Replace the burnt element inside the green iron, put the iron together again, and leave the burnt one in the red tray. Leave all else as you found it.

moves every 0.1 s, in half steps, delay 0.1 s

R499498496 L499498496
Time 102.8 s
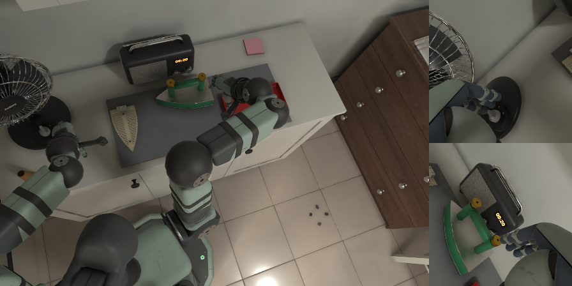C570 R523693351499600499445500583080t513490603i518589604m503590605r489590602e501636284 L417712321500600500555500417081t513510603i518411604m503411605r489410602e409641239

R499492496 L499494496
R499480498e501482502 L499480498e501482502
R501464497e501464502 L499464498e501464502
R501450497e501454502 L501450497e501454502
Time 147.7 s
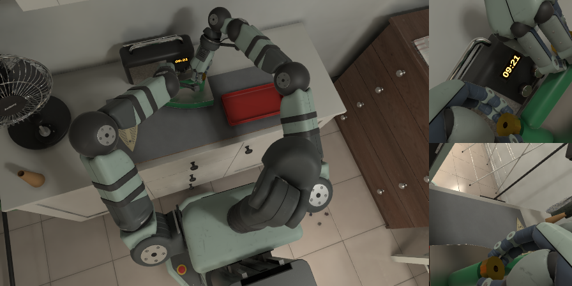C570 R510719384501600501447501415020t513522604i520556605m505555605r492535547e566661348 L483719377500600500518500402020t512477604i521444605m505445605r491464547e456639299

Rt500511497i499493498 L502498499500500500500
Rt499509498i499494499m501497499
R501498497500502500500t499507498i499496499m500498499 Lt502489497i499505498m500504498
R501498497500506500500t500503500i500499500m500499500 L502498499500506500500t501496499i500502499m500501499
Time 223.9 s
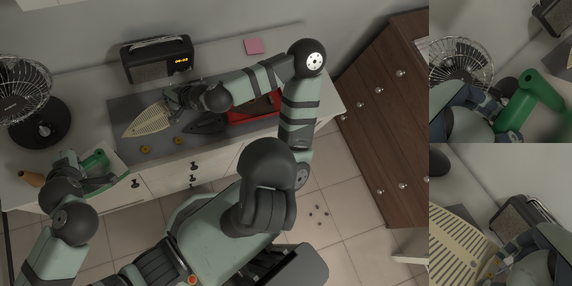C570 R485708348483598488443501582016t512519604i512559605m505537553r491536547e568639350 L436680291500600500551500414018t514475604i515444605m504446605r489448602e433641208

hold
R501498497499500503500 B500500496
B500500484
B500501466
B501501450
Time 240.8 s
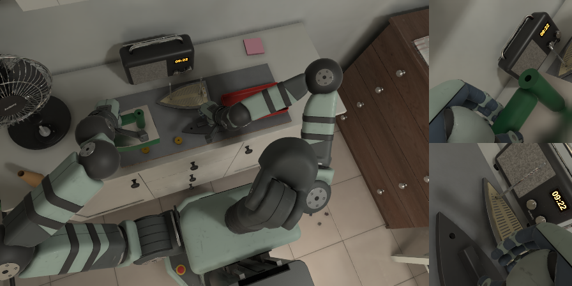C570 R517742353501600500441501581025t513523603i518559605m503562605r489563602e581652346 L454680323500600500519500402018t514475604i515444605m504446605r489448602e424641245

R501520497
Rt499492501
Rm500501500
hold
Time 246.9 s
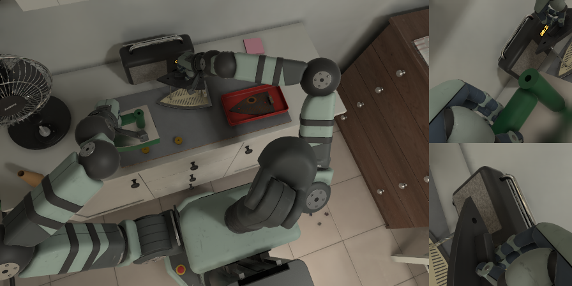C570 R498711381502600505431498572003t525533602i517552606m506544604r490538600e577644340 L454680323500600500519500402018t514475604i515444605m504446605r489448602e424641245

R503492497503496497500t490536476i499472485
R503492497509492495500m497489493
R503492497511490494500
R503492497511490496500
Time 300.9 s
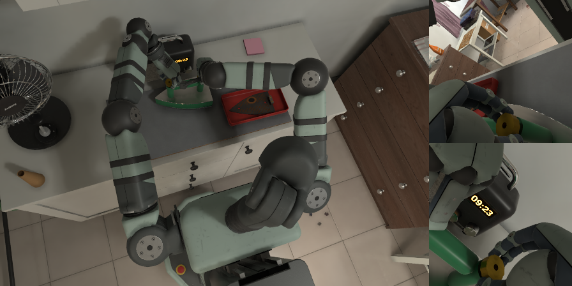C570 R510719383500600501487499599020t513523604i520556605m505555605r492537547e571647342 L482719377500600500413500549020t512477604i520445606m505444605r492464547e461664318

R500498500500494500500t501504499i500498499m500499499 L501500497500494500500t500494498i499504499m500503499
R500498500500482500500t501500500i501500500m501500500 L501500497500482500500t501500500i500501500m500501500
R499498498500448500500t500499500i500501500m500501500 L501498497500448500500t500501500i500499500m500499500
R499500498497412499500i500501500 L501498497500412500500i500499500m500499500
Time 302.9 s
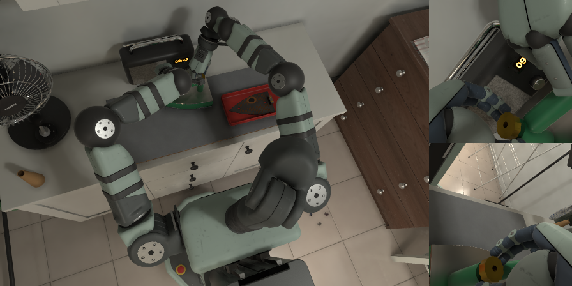C570 R509718383501600501449501414031t513517605i520561605m505561605r492534555e562659347 L482719377500600500538501408031t513482605i520439605m505439605r492466555e454646305

R501500497
R501502497 L502500499
hold
hold
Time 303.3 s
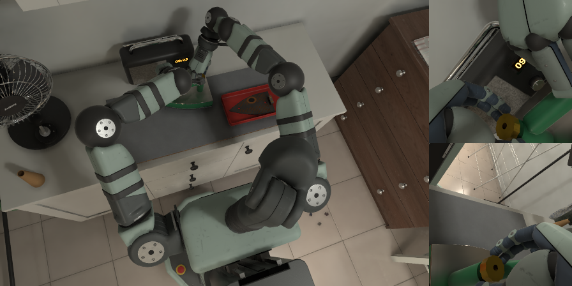C570 R510719384501600500448501414031t513517605i520561605m505561605r492534555e562659347 L482719377500600500538500408031t513482605i520439605m505439605r492466555e454647305

hold
Rt500504500i500497500m500497500 Lt500496500i500503500m500503500
R502498495501502502500t500505500i500495500m500496500 Lt500495500i500504500m500505500
Rt499505500m500496500 Lt500495500i500504500m500505500
R501498497500502500500t499505500i500495500m500496500 L501500497500502500500t499500500i500504500m500505500
R499498498500504500500t500499500i500496500m500496501 L499500498500504500500t500501500i500504500m500501500
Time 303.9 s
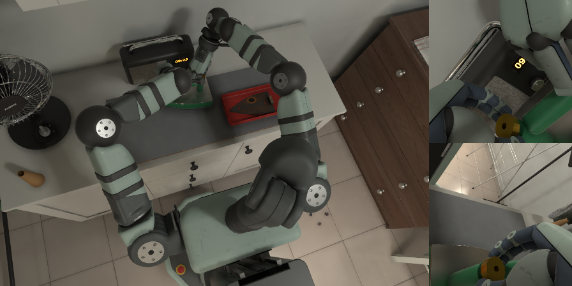C570 R510719383500600500447500415023t512521605i520557606m505557605r492534555e563659347 L483719377500600500538500407024t513479605i520443605m505443606r492466555e454647305

R499500498500514500500t501504499i500498499m500499500 L499500498499514498500t500498499i500499500
R501500497500550500500t501510498i499496499m500498499r500500498 L501498497499550498500t501491498i500501500m500503499
R501500497500588500500t501515496i499494498m500496498 L501498497500588500500t501486497i499503499m500505498r500500498
R502500495502606499500t502512497r500500497 L499496498503606501500t501485496i499506498m500507497e415534468
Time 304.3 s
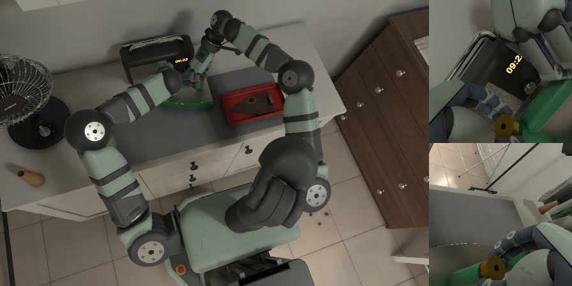C570 R510719383501600500421501439021t512523604i520556605m506556605r492534554e574656348 L483719377500600499504499400021t514478604i520444605m505444605r492466555e444648301

R502500495503608501500t502509498i499496499m500497499e606504503 L499496498502610499500t500486496r500500497
R501500497501610502500t504510497i499495498m499496498r500500498 L500496500502612499500m500507497
R501500497501610502500t504512497r500500498 L500496500502612499500r500500498
R501498497503610501500t504513496i499494498m499495497r500500498 L500496500502612499500t498486496r500500498
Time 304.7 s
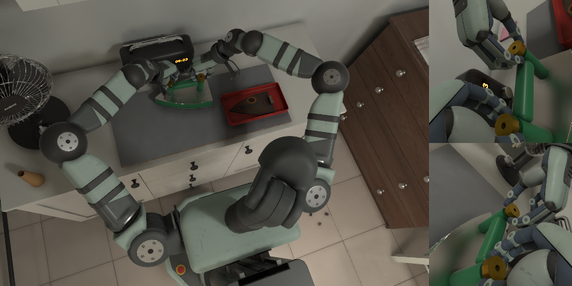C570 R510719383501600500401501515020t511523604i520556605m505556605r492534551e593656347 L482719377500600499430499428020t515477604i519444605m505445605r492466552e435655299

R500498496503610501500m500495498r500500498e493482492 L502498499502610499500
R500498496501612502500i499492498r500500498 L502498499502612499500r500500498
R499498498501612502500t503511497r500501498 L502498499500612500500
R499498498502610499500 L502498499500612500500i500506499r500499498
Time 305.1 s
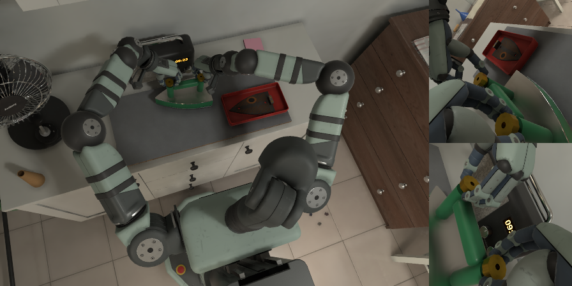C570 R510719383500600500442500582020t512524604i520557605m505556605r492534549e587650344 L482720377500600500400500501020t514477604i520444605m505445605r492466549e448657310

R499498498502604499500 L502498499500604500500
R499496498502566499500m500494498r500501499 L501498497501566502500
R501496497502526499500t502510498i499493499m500496499 L503498497501526502500t497488497r500499499
Rt503511497m500495498r500501499
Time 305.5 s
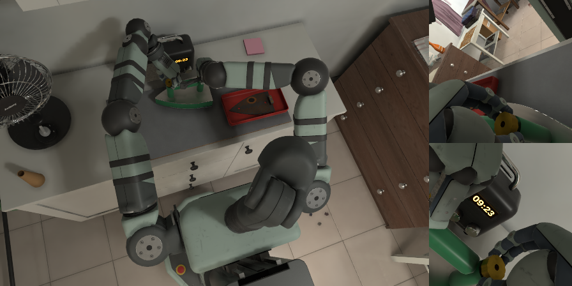C570 R510719383500600500488500599020t512523604i520556605m505556605r492535548e571646341 L482719377500600500413500549020t514476604i521444605m505444605r492465548e462665318

Rt502508498i499495499m500497499r500501499
Ri499494498
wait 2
R500496500
hold
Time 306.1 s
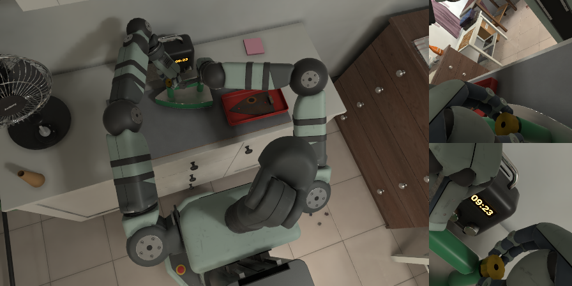C570 R510719383501600500488500599021t513523604i520557605m505556605r492536547e571646341 L482719377500600500413500549020t514476604i521444605m505444605r492465547e462665318

hold
hold
R501496497500494500500t501504499i499497499m500499499 L502498499500494500500t499494498i499503499m500504499
R501496497500482500500t500501500i500501500m500501500 L502498499500482500500t500499500i500501500m500501500
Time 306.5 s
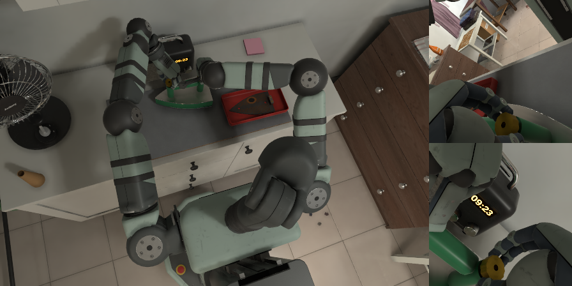C570 R510719383501600500486500599021t513522604i520557605m505556605r492536547e571646341 L482719377500600500412500548020t514476604i521444605m505444605r492465547e462665318

R501498497500448500500t500499500 L504498499500448500500t500501500i500499500m500499500
R501500497498412501500m500501500 L504498499500414500500t500501500
R501500497498394501500t500499500i500501500m500501500 L503496497500396500500t500501500i500499500m500499500
R501500497500390500500t500499500m500501500 L502496495500394500500i500499500m500498500e410486442
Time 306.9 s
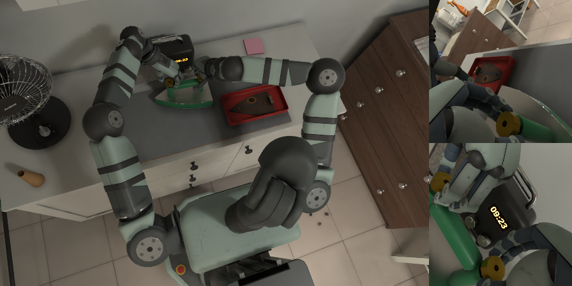C570 R510719383500600500437500578024t513521604i520558605m505557605r492536547e588649344 L483720378500600500400500496024t513479605i521443605m506443605r492465547e448657309

R501500497500388500500t500497500i500503500m500503500 L500496496500394500500t501503500i500497500m500496500
R499498498500388500500i500502500 L499498496500394500500m500497500
R499498498500390500500i500501500 L499498498500394500500
R499498498499390498500r500499504 L499498498500394500500t500501500r500501503
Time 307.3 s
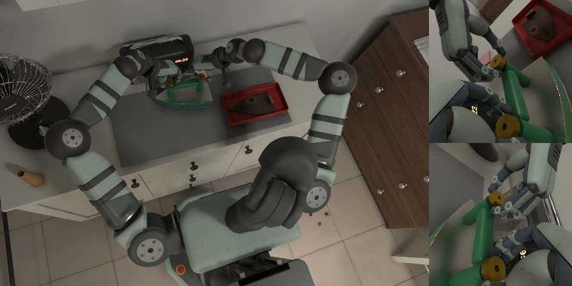C570 R510718383500600501400500508029t513519604i520560605m505560605r492536547e592655346 L483719377500600499431500427030t514482605i521440605m506439605r492465547e435655299

R499500498497390499500i500501500r500498505 L500498500500394500500t499500500i499499500r500501504e516482503
R499498498498388501500t500499500r500498506 L500500500500394500500r500501505
R501498497500388500500r500499504 L502502499500396500500t499500500r500501505
R500496496500396500500m500501500r500500503 L502500499500402500500
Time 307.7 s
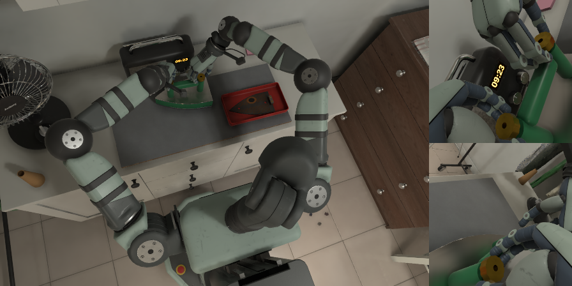C570 R510719384500600501426501433030t513518604i520561605m505560605r492534553e572656348 L482720377500600499501499400031t513482605i520439605m506439605r492466553e442650301

R502494493499434498500r500500502 L501496497500436500500
Lr500500501
Rr500500501 L500498496500496500500
hold
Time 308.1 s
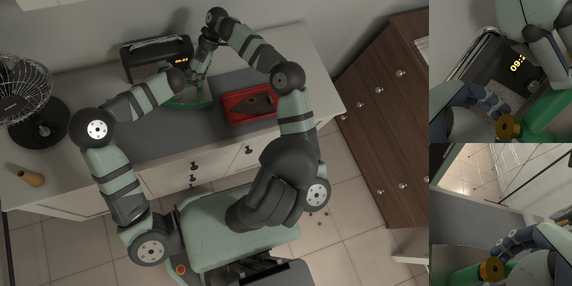C570 R510718383501600501448501414031t513518604i520561605m505561605r492534555e563659347 L482719377500600500529500404031t513482605i520439605m506439605r492466555e450648304

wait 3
R501500497
L499498498
hold
R501500497
hold
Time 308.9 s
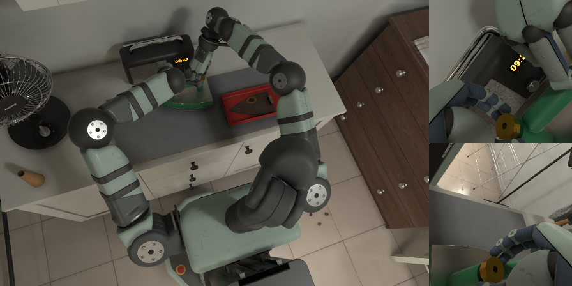C570 R510719383501600501448501415031t513518604i520561605m505561605r492534555e563659347 L482719377500600500529500404031t513482605i520439605m506439605r492466555e450648304

hold
Rt500503500i500497500m500497500 Lt500496500i500503500m500504500
Rt500505500i500495500m500496500 Lt500494500i500505500m500505500
Li500505500m500505500
R499498496500502500500t500504500i500495500m500496500 L501498497500502500500t500499500i500505500m500505500
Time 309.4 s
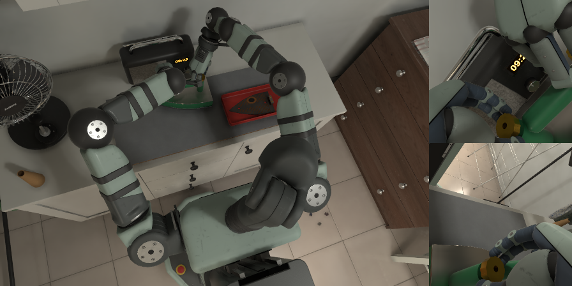C570 R510719383501600501448501415024t513521604i520557605m505558605r492534555e563659347 L482719377500600500529500404024t513479605i520443605m506443605r492466555e450648304

R499500496500504500500t500499500i500496500m500496500 L501498497500506500500t500496499i500501500m500502499
R501500497501514502500t499500500i499500500m500498500 L499500498500514500500t500490497i499503499m500504498r500500499
R501500497501550502500t500506499i499499500 L500500496500548500500t501485495i499505498m499505497r500500497
R503500497501588502500t501513497i499496499m500498499r500500497 L501498497500584500500t501485496m499506498e427528472
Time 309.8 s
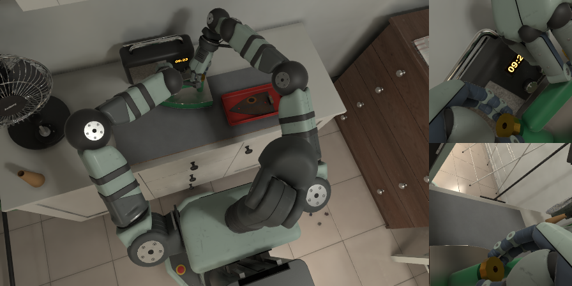C570 R509719383500600500434501425023t512520605i520556605m505556605r492534555e568657347 L482719377500600499513499401021t513477604i520444605m505444605r492466554e446649302

R503500497500606500500t501511498 L499496498502602499500i499507498m500507498
R503500497500608500500t503511498i499494499m500496499e604506503 L499496498502606499500t500489497i500506498m500506498r500500498
R500498496502608499500t504511497i499493498m500495498r500500498 L501496497503608501500t500488497i500507498r500500498
R500498496503610501500t504513497m500494498r500500498 L502498499502608499500r500500498
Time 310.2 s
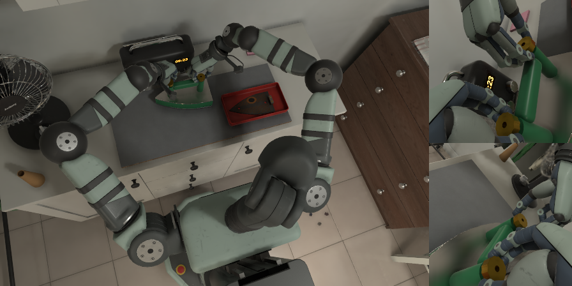C570 R510719383501600500400501493020t511523604i520556606m505556605r492534552e590656347 L482719377500600499441499419020t514477604i520444605m505445605r492466551e434655298

R500498496503610501500t504514496i499492497r500500498 L501498497502606499500t500487497m500506498r500500498
R500498496501610502500i499492498r500500498 L501498497502608499500t499486496r500500498
R500498496501610502500m500493498r500500498e461478493 L501498497502608499500r500499498
R500498496503610501500r500501498 L501500497500606500500
